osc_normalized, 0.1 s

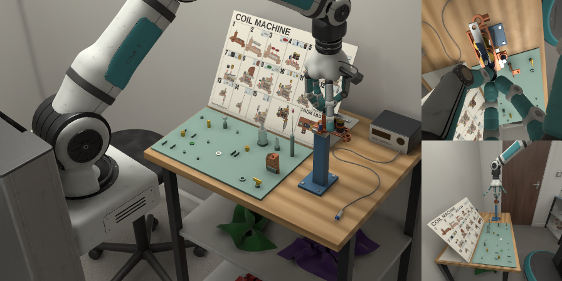R 671 -121 249, 0 0 -100, -41 91 0, 6, tips 0 -10 147, 112 -37 130, 7 9 147, -7 8 147, -112 -36 130. Base. Camera -444 -944 1162, 54 60 -59, 71 -70 -6

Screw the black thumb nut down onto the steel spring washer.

[0.000, 0.000, 0.000, 0.000, 0.001, 0.313, 0.93, 0.000, 0.000, 0.000, 0.000, 0.000, 0.000, 0.000, 0.000, 0.000, 0.000, 0.000, 0.000, 0.000, 0.000, 0.000, 0.000, 0.000, 0.000]
